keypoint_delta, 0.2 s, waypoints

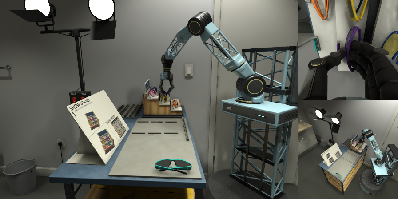R 138 294 1609, -5 100 2, -99 -5 12, 9, tips 0 -20 176, 30 15 179, 0 12 177, -30 16 179. Base. Camera 452, -1 22 98, 100 3 0

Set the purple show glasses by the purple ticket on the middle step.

R500491500505499500496499501t500499500i500501500m500501500r500500500 B500500500
